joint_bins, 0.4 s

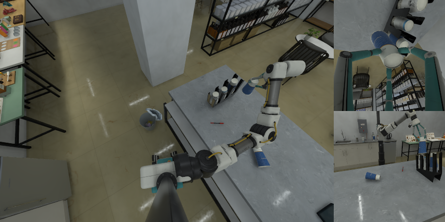R joints 70 78 -32 75 67 -98 -28, 518 -788 1359, 43 -19 -88, 88 29 37, 52, tips 0 -31 198, 29 16 199, -29 16 199. Torso joints 534. Base. Head -9 63. Camera 35 -25 2039, 45 -6 -89, -15 -99 -1

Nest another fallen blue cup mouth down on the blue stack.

165 79 111 79 95 135 126 53 128 128 128 128 128 128 129 129 128 128 128 128 128 128 128
